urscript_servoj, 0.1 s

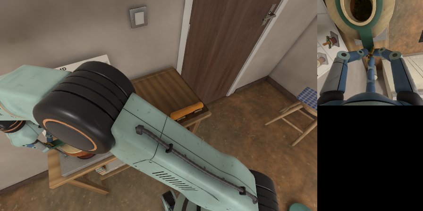R joints -51 44 66 -6 66 -90, 383 490 174, -1 0 -100, -80 60 1, 12, tips 0 -14 144, 12 7 144, -11 9 144. Torso joints 285. Base. Camera 39 183 706, 54 -22 -82, -38 -93 0
servoj([-0.8974, 0.7665, 1.1435, -0.1001, 1.1554, -1.5696])
rq_move(234)
set_thumb([0.000, -0.014, 0.144])
set_index([0.012, 0.007, 0.144])
set_middle([-0.011, 0.009, 0.144])
set_torso([0.285])
set_base([0.000, 0.000, 0.0000])

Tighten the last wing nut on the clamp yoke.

servoj([-0.8969, 0.7640, 1.1481, -0.1008, 1.1497, -1.0539])
rq_move(254)
set_thumb([0.000, -0.005, 0.140])
set_index([0.000, 0.001, 0.137])
set_middle([-0.002, -0.002, 0.137])
set_base([0.000, 0.000, -0.0001])
